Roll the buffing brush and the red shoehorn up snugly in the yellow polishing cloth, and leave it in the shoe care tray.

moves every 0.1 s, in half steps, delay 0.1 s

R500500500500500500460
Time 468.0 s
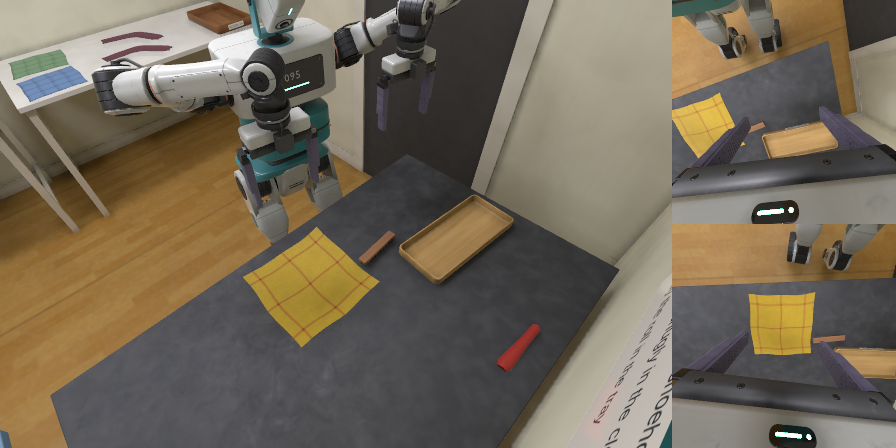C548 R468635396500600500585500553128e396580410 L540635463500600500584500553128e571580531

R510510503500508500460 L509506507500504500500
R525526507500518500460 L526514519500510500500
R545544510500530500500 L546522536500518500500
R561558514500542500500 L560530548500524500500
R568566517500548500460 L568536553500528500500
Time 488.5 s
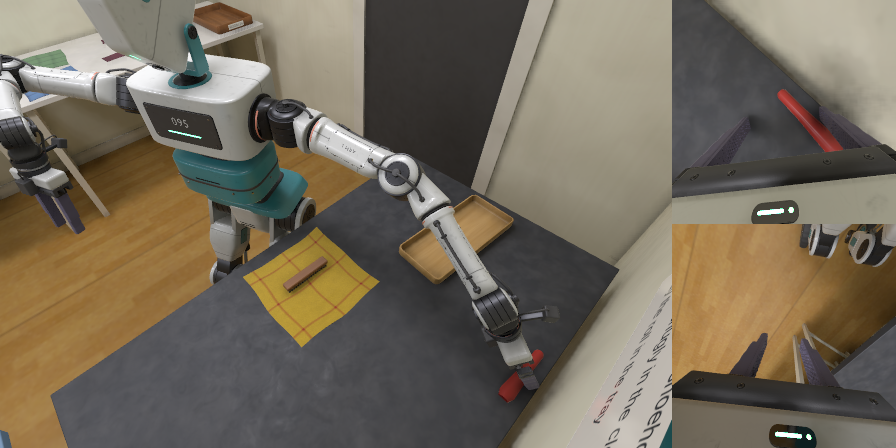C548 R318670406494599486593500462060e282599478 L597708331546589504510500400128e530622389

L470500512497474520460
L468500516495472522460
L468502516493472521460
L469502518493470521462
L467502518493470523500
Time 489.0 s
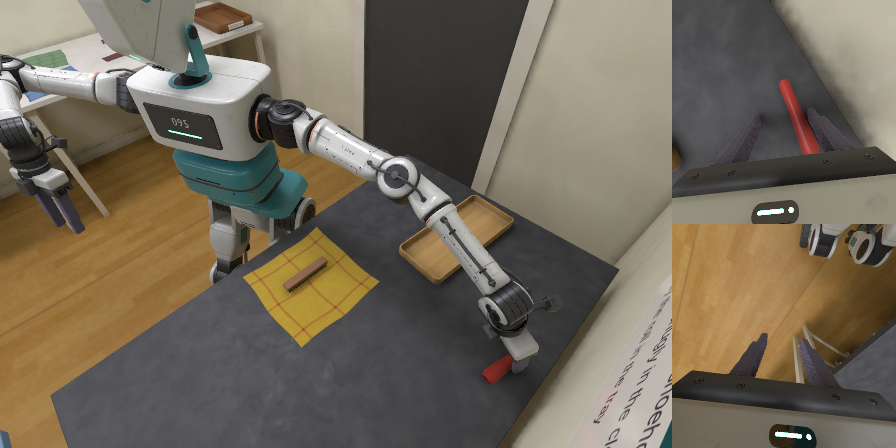C548 R318670406494599486593500462060e282599478 L590708335528595509531499405085e529623388

L468502516491470523500
L467502518489472521500
L468502516488472519500
L472502515488474517500
L478502511490480515500
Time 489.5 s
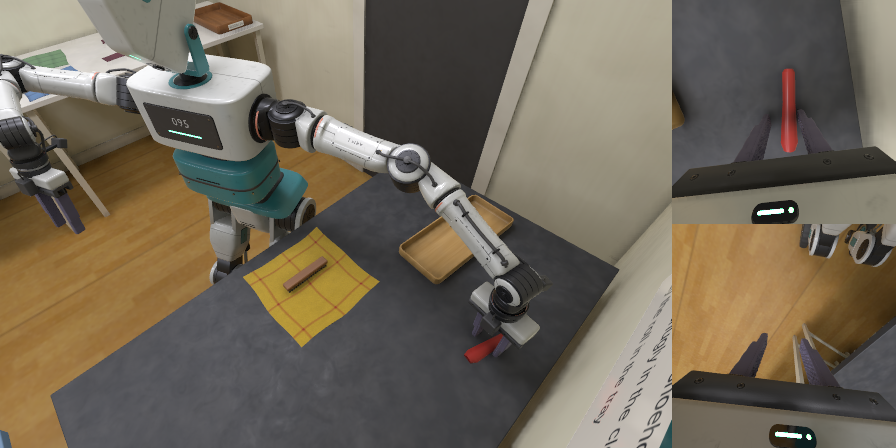C548 R318670406494599486593500462060e282599478 L581708339505600503558500419050e534621395

L487500506495490509500
hold
hold
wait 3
L502502502
hold
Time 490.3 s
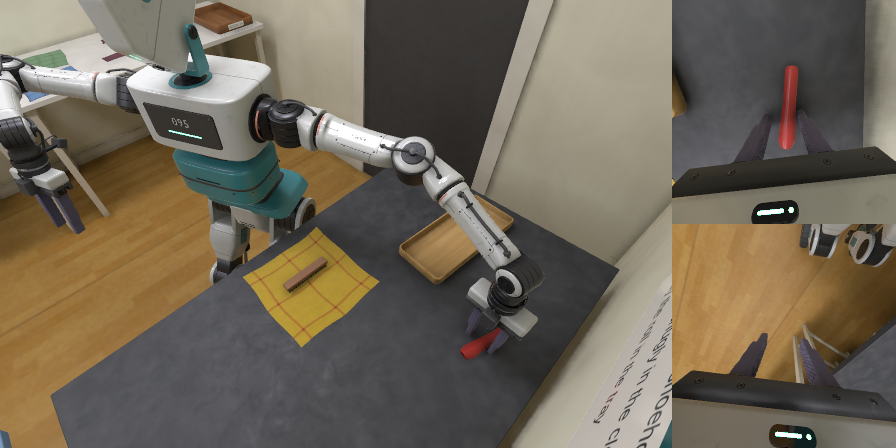C548 R318670406494599486593500462060e282599478 L578709341500600500564500423050e537620400

hold
hold
L508500499500516500460
L516500498500530500460
L510500497500522500460
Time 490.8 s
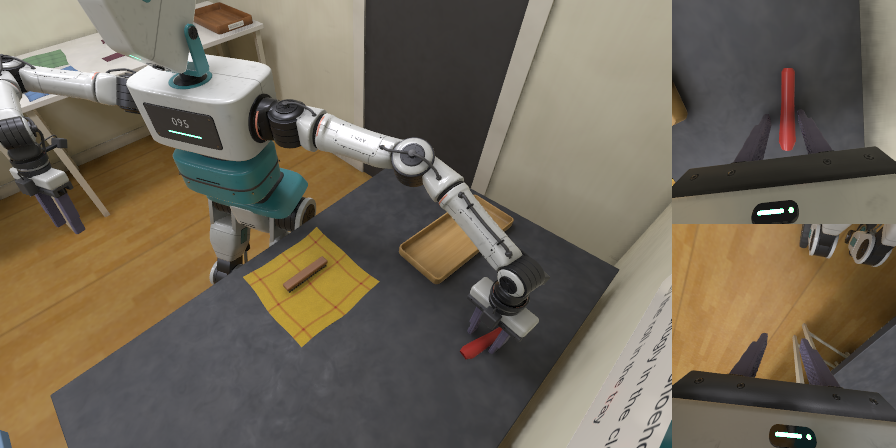C548 R318670406494599486593500462060e282599478 L580709341500600500557500418049e537620399

hold
L500500498500500500460
L500500498500500500490
L500500500500500500490
L500500500500500500490
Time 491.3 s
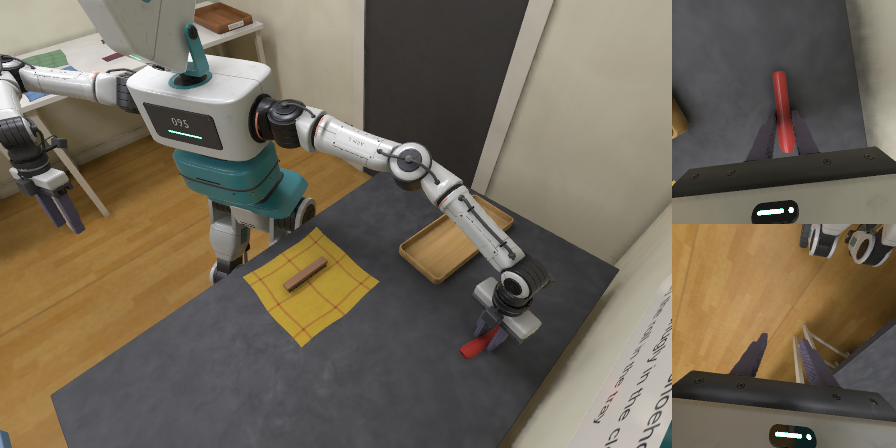C548 R318670406494599486593500462060e282599478 L581709340500600500552500414029e535621396

hold
hold
hold
hold
L496472501
L486444502500502500500
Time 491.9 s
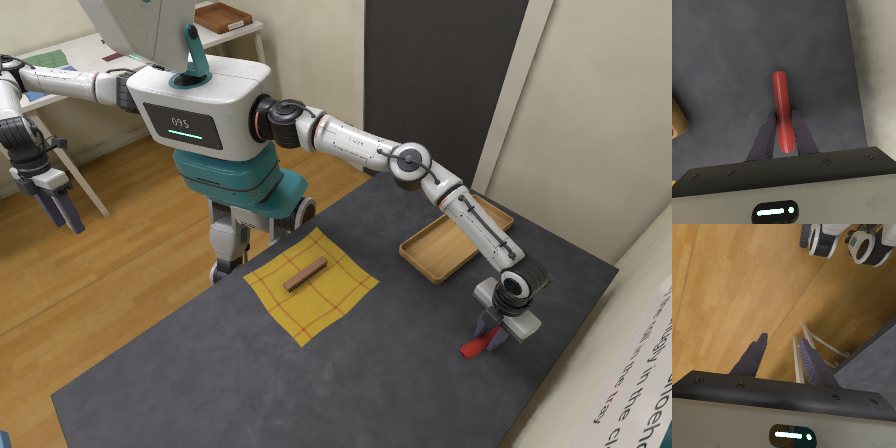C548 R318670406494599486593500462060e282599478 L581708340500600501551501414029e535621396

L461430507500506500500
L436428510500510500500
L420434510500512500500
L410448513502512500500
L401468515502512502500
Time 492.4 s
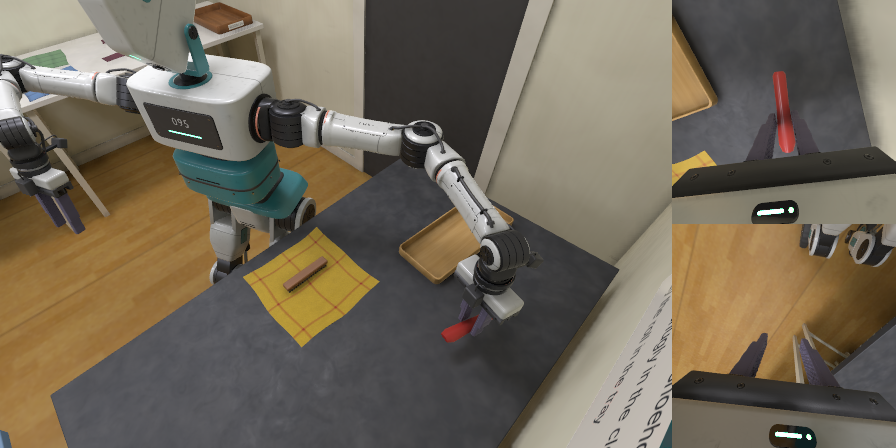C548 R318670406494599486593500462060e282599478 L566690342501600499545499411029e543619413

L395484517502512502500
L393492516502512502500
L391494514502512502500e501508510
L391496516501512504500
L391496516501512504500
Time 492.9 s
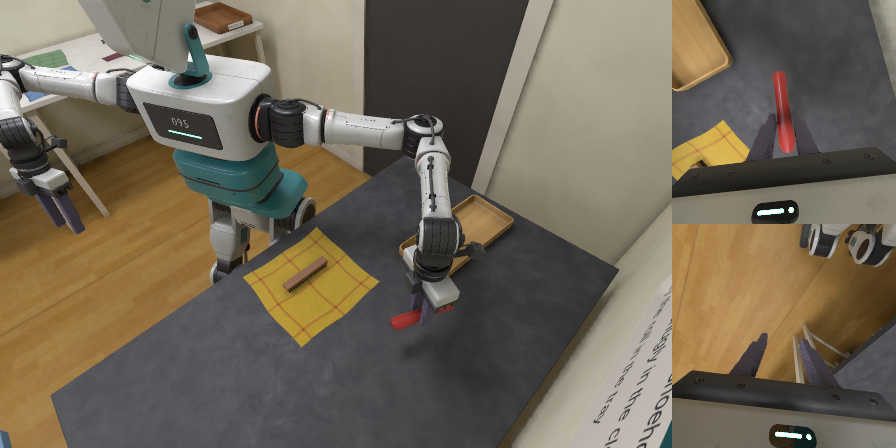C548 R318670406494599486593500462060e282599478 L537685346501600499535498406029e545620421

L391496516504512502500
L391496514504512502500
L391496514502512502500
L393494516502510502500
L395494517502510502500
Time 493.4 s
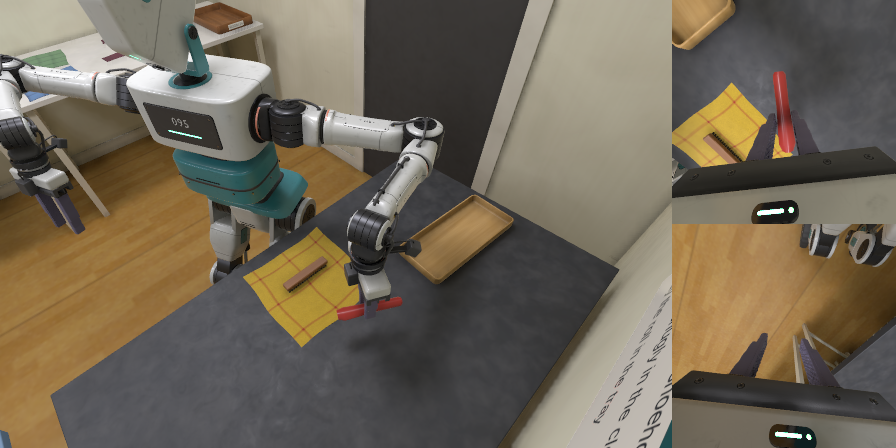C548 R318670406494599486593500462060e282599478 L508684350501600500524499403029e544619417

L393494514500512502500
L394494512500512502500
L396494513502512500500
L395494515502512500500
L393494514500512502500
